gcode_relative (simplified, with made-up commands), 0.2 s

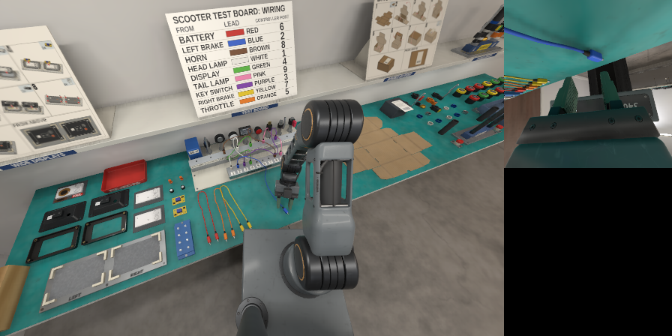R 304 25 860, -60 8 -80, -13 -99 -1, 40. Base. Head 0 55. Camera 12 166 1559, 57 0 -82, 0 -100 0

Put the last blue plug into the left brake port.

G91 G1 X-1.0 Y-1.4 Z-1.2 A0.4 B4.5 C10.2 S39.8
